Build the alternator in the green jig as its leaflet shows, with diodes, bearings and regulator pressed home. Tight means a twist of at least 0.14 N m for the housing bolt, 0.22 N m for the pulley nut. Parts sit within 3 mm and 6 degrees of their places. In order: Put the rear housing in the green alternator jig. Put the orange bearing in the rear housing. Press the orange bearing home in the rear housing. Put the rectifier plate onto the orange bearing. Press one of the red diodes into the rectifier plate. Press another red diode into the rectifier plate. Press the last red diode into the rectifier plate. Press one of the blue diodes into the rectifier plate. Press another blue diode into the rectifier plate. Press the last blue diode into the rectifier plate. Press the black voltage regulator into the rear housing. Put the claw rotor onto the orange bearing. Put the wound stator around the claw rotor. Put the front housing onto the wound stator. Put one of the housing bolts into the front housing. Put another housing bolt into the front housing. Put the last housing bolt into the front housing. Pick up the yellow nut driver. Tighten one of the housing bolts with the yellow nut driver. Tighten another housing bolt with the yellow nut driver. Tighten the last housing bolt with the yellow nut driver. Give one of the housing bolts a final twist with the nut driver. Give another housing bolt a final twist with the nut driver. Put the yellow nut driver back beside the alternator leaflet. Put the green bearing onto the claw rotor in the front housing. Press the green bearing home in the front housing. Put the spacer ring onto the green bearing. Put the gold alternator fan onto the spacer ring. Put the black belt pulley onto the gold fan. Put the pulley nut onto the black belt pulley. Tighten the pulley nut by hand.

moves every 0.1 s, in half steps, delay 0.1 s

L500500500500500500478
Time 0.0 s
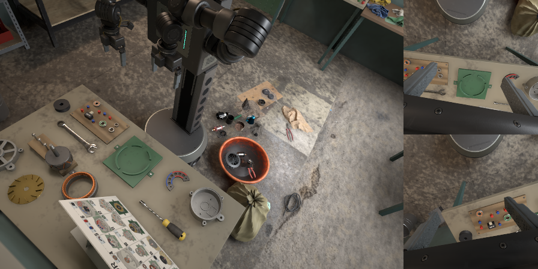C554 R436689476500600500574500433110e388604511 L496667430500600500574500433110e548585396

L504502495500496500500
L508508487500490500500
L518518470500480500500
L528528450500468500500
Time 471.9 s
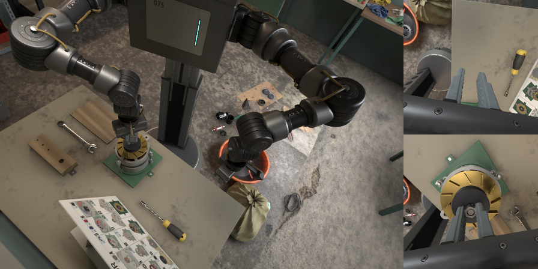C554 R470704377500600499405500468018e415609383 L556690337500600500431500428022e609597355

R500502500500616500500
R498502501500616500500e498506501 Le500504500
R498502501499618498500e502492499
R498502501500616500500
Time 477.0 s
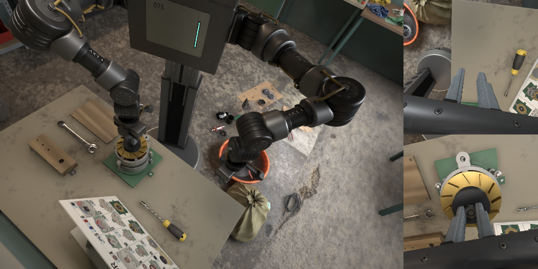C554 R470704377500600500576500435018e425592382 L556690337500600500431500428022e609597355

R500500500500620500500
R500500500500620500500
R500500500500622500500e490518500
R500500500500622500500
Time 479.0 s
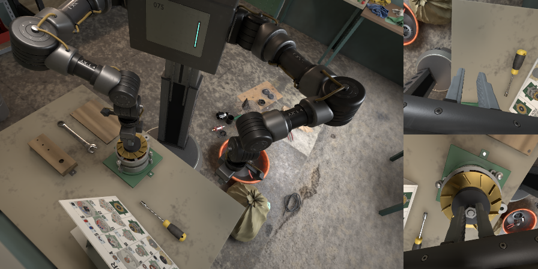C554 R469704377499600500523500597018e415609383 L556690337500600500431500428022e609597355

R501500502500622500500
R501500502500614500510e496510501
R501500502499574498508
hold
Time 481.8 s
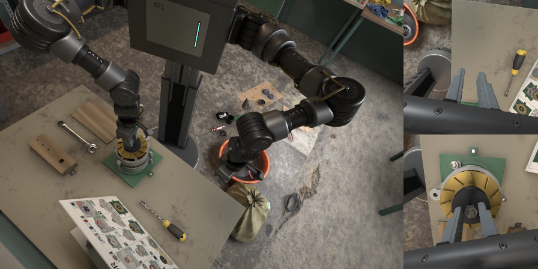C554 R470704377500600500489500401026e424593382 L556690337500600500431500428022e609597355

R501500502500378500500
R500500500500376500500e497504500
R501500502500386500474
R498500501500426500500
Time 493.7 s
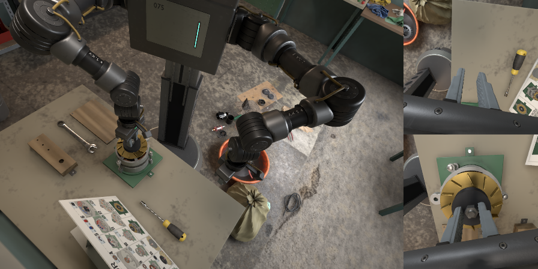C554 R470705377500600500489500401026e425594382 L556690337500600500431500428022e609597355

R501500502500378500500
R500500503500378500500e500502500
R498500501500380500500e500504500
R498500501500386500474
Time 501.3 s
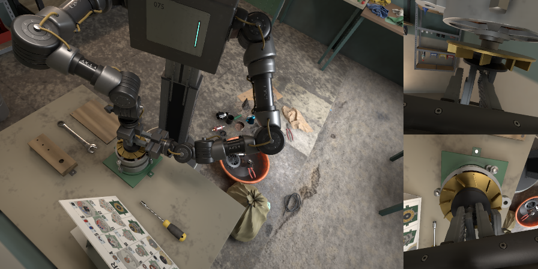C554 R469705377499600499532501595018e416609383 L469700382407513533466497406026e592663366

R500510500502536499500
R501510502503536498500
R503510500502534499500
R502510499502522499500 L506530498
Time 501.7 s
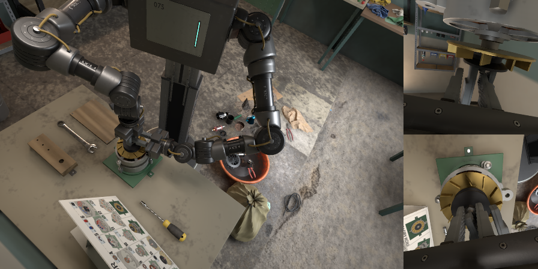C554 R469706377499600499551501586018e416610383 L469700382407513533466497406026e592663366

hold
hold
R502504499 L506524498e498490494
R502500499502502499510 L506518498
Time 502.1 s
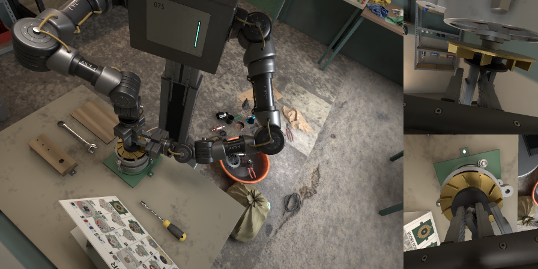C554 R469706377499600499556501583018e416610383 L469700382407513533466497406026e592663366

R502498499502502499508 L506508498
L506496498
L506490495
R500498500500500500519 L509486496
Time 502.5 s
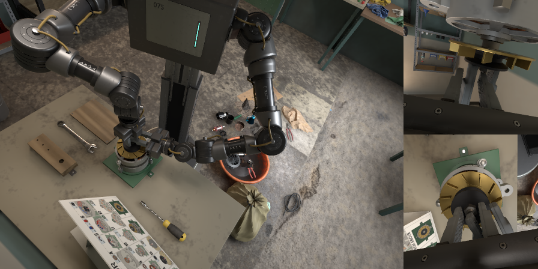C554 R469705377499600500557500582026e416610383 L470699381407516533466500406026e593661365

R498494501 L526490491
R500486503 L545494484
R501470504 L563494471
R499456506500500500500e494450502 L569494469
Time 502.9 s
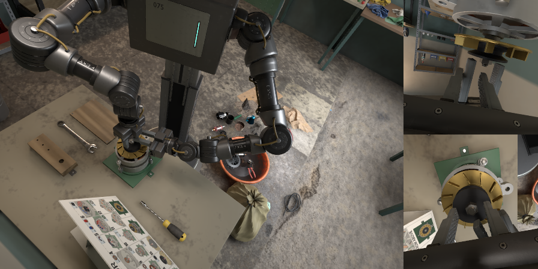C554 R469702377499600500557500582045e415608383 L478697379407517533466500406026e601657365

R490450503e492434506 L555494480
R478452507e481438511 L535494490500500500519
R458458511 L525492494
R443462514 L526486495
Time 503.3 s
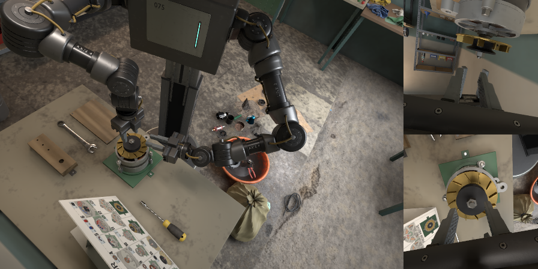C554 R467693378499600499557501582045e411596385 L487696375407517533467500406026e608654366

R437468516 L540476493e536470506
R445472516 L554468493e546462509
R461480511 L551472492
R478486507 L536480496
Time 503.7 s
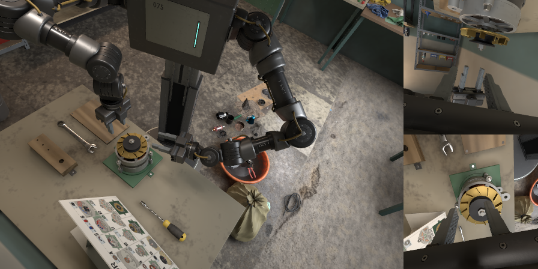C554 R454687381500600500557501582045e400591391 L496691374407518533467500406045e617647368

R488494504 L518490497
hold
hold
hold
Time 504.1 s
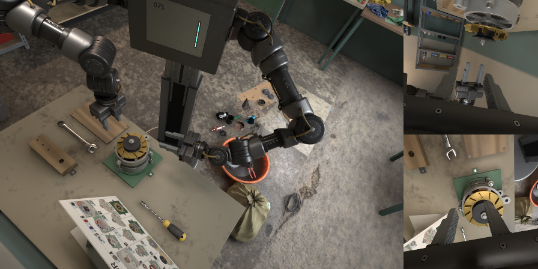C554 R452685382499600500557501582045e399590392 L499689373407517533466500406045e619646369

hold
hold
hold
R500502500
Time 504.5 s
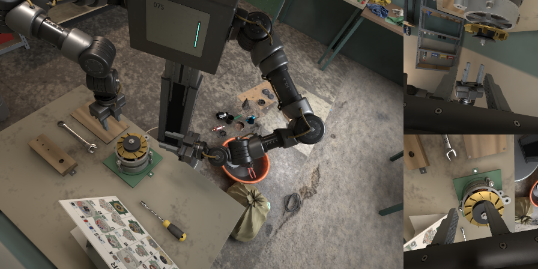C554 R452685382499600500557501582045e399590392 L499689374407517533466500406045e619646369

hold
hold
hold
hold
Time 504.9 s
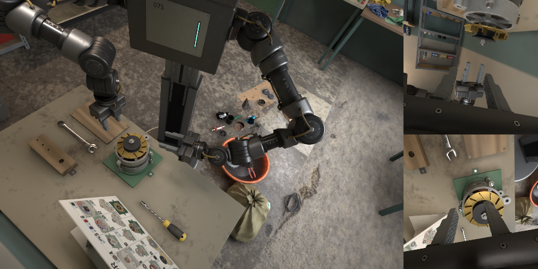C554 R452686382499600500557501582045e399591392 L499689374407517533466500406045e619646369

hold
hold
hold
hold
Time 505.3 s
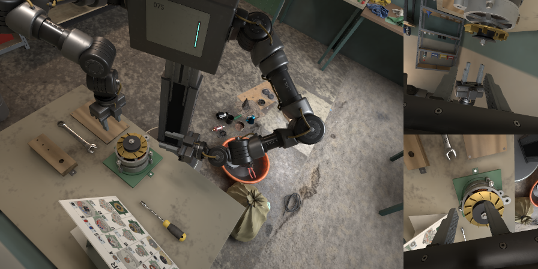C554 R452686382499600500557501582045e399591392 L499689374407517533466500406045e619646369

hold
hold
hold
hold
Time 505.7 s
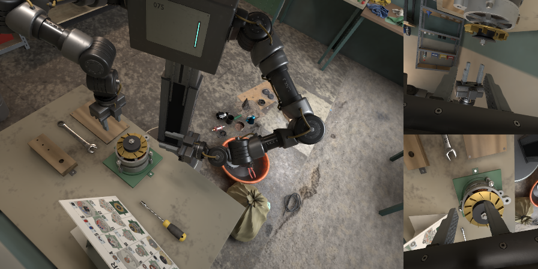C554 R452686382499600500557501582045e399591392 L499689374407517533466500406045e619646369

done
